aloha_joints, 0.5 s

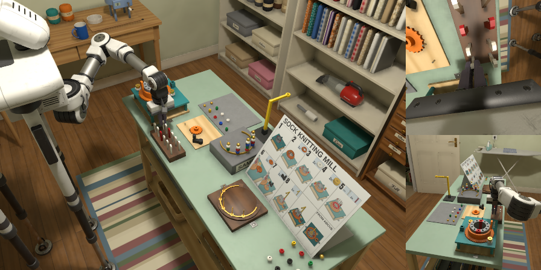R joints -52 106 85 130 74 84 12, 591 -92 75, 0 0 -100, -100 -1 0, 5. Torso joints 546. Base. Camera 179 -1167 1083, 36 62 -69, 86 -50 0
[-0.907, 1.850, 1.482, 2.261, 1.298, 1.466, 0.207, 0.05, 0.546, 0.000, 0.000, 0.000]

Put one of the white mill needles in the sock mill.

[-0.967, 1.876, 1.305, 2.165, 1.169, 1.611, 0.518, 0.00, 0.546, 0.000, 0.000, 0.000]
